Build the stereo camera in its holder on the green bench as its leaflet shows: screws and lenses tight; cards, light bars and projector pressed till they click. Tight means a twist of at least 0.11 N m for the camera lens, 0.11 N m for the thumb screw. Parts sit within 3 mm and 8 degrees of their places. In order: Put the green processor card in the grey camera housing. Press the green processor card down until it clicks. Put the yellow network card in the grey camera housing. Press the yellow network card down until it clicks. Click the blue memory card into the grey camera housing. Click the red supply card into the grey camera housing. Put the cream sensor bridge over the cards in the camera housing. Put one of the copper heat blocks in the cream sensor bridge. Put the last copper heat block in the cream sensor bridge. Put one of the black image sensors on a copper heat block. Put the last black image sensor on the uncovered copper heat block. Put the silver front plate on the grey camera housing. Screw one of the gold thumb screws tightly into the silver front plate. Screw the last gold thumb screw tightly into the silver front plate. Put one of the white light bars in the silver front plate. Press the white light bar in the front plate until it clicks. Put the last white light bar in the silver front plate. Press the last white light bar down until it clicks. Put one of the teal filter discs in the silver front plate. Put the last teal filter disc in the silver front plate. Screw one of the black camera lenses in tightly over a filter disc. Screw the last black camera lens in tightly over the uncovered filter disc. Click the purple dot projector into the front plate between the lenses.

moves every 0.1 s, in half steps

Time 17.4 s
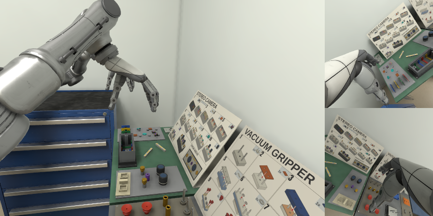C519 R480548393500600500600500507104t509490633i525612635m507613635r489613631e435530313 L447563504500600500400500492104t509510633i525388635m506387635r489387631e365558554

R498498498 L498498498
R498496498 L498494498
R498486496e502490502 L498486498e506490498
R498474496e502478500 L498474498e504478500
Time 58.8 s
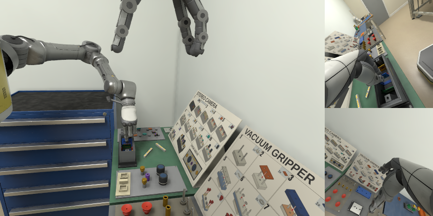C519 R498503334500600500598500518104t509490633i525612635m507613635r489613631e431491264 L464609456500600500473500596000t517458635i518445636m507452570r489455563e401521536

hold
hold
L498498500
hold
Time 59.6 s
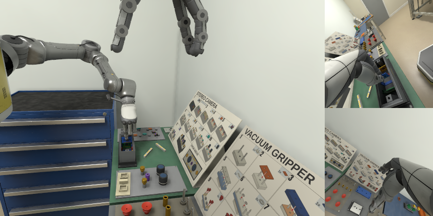C519 R498502334500600500598500518104t509490633i525612635m507613635r489613631e431491264 L464607456501600500473500596000t517458635i518445636m507452570r489455563e401521536

L498506504502508508500
L498508502
L498510500500502502500
L496510500
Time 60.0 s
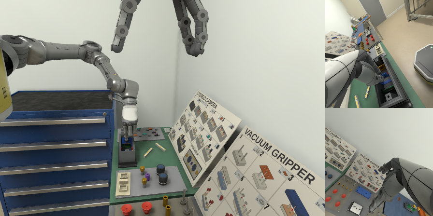C519 R498503334500600500598500518104t509490633i525612635m507613635r489613631e431491264 L464609457497600501476498597000t517458635i518445636m507452570r489455563e403521535

L496510500
L498508500
L498508500
hold
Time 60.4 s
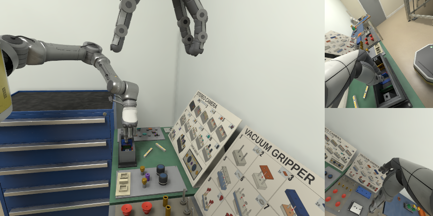C519 R497502334500600500598500518104t509490633i525612635m507613635r489613631e431491264 L464611457497600501477498597000t517458635i518445636m507452570r489455563e403523534

hold
hold
L498508500t503487496i501507498m500501501
L498518500t504478492i503515494
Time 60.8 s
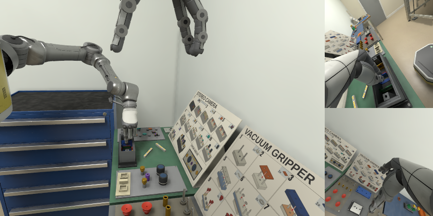C519 R497502334500600500598500518104t509490633i525612635m507613635r489613631e431491264 L464613457497600501476498597000t517457635i518444636m507452571r489455563e403523534

L498524500t505470486i505525488m500500499
L498524500t505470486i505527487r500499499
L498520500t505470486i505528486m500499498r500499498
L498516500t505471486m500499498
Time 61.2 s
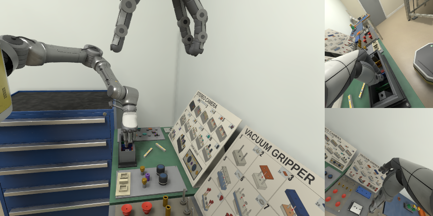C519 R497502334500600500598500518104t509490633i525612635m507613635r489613631e431491264 L464618457497600501476498597000t517456634i518444636m507452569r489454561e404527534

L498512500t505470486
L498514500t505470486
Lt505470486
Lt505470486r500500499
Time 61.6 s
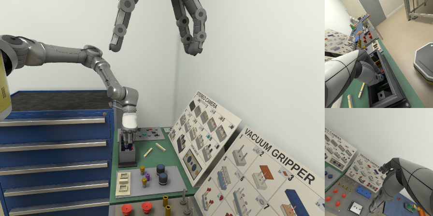C519 R497502334500600500598500518104t509490633i525612635m507613635r489613631e431491264 L464618457497600501476499597000t517456634i518445636m507451568r489454561e404527534

Lt505470486
L498512500t505470486i505527487
Lt504471487i506529486
L498506500t504471487
L498504500t502478491i504522490
